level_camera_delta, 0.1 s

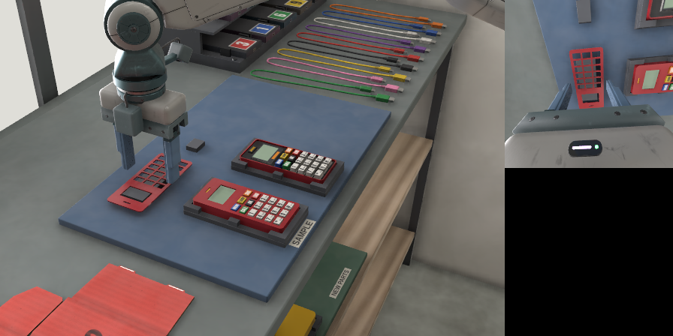R -146 509 744, 0 100 0, 89 0 -46, 66. Camera 556, 0 57 82, 100 0 0

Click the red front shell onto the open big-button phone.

R501509499
